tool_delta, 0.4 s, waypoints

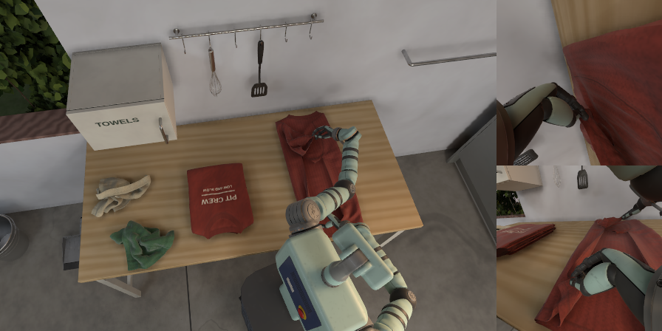R 313 1497 486, -76 64 -12, -15 0 99, 0, tips 14 36 102, 18 48 104, 4 46 103. L 345 1481 936, -79 60 -13, 6 -13 -99, 0, tips 10 -48 98, 17 -32 98, 5 -53 107. Base. Camera 2335, 0 89 46, 100 0 0

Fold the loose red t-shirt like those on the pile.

R500500500t503529482i498479489m500493496 L515496484501504502500t507482487i500505497m500516492 B500500500
